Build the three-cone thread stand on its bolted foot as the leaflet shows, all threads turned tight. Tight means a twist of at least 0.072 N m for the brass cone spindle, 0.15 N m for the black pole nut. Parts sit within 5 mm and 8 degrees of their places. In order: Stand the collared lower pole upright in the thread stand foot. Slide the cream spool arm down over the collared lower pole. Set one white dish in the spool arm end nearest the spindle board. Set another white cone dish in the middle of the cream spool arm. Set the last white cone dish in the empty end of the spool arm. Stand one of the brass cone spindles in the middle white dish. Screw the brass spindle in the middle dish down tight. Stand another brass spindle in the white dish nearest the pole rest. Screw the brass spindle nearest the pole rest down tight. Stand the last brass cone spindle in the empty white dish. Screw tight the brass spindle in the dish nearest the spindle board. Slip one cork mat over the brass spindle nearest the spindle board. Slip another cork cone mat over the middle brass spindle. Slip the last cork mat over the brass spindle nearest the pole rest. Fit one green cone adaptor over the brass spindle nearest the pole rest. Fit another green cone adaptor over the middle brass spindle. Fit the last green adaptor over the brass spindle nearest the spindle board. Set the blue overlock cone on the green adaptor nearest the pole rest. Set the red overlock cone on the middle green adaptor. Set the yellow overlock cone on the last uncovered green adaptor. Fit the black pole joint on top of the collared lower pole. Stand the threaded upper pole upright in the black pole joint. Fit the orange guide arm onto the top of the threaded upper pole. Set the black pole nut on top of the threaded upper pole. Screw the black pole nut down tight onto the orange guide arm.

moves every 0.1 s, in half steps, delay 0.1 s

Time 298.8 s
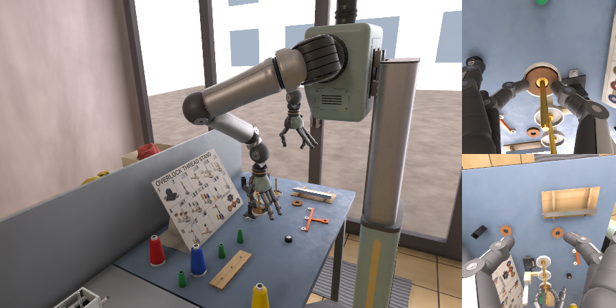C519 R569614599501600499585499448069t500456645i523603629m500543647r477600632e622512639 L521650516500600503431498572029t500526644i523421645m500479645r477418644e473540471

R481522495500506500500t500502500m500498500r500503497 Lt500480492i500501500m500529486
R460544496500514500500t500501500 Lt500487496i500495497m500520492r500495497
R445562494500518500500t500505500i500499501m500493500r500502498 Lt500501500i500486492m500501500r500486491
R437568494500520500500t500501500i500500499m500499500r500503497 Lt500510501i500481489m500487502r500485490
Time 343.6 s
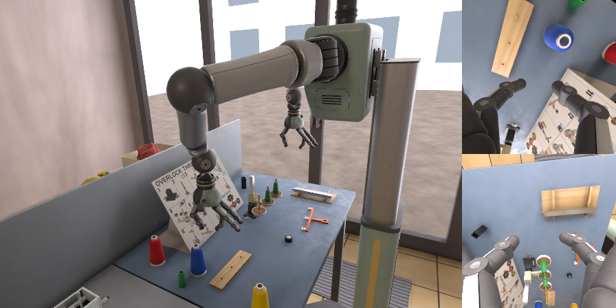C519 R569614599501600499585499448056t500462645i523602629m500536646r477603629e620509639 L473639466501600500402501522036t500528645i523398629m500474646r477398629e477520410

L434512419500508500500
L436516422501508502500
L443532427
L452550438500504500500
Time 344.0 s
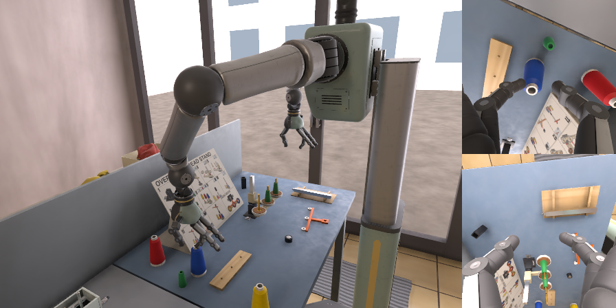C519 R569614599501600500585499448056t500462645i523602629m500536646r477603629e620509639 L458644449501600501404501527036t500528645i523398629m500474646r477398629e483519401

L469558461
L488554484
L498532497
hold
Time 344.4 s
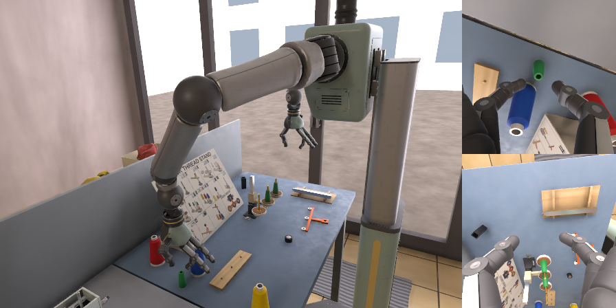C519 R569614599501600500585499448056t500462645i523602629m500536646r477603629e620509639 L452656442502600501404502528036t500528645i523398629m500474646r477398629e481524404

hold
hold
hold
L503498501
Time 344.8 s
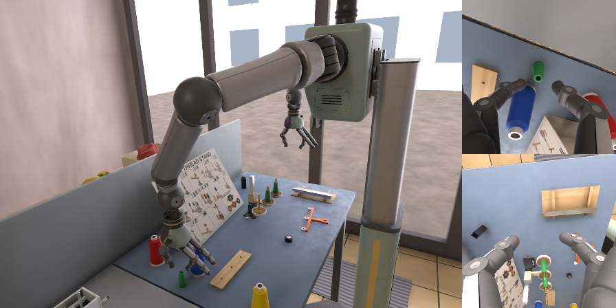C519 R569614599501600500585499448056t500462645i523602629m500536646r477603629e620509639 L452656442501600501404501528036t500528645i523398629m500474646r477398629e481524405

L503510501498502501500
L506528501499502503500
L507540500
L503540498
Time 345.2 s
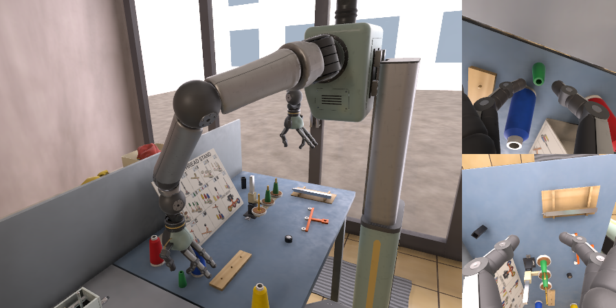C519 R569614599501600500585499448056t500462645i523602629m500536646r477603629e620509639 L453660442500600500404500529036t500528645i523398629m500474646r477398629e481526406

L502528499
L502512499
hold
hold
